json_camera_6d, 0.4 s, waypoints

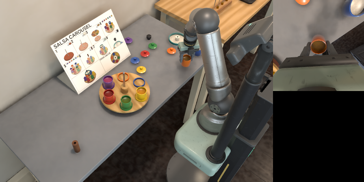R 286 -183 1604, 0 63 78, 98 -17 14, 53. Base. Camera 1203, 0 -63 -78
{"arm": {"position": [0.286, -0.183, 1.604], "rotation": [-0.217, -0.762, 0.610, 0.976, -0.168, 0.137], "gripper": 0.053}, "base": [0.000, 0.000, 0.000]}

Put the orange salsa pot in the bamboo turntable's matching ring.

{"arm": {"position": [0.194, -0.171, 1.569], "rotation": [-0.413, -0.712, 0.567, 0.911, -0.323, 0.258], "gripper": 0.041}, "base": [0.000, 0.000, 0.000]}
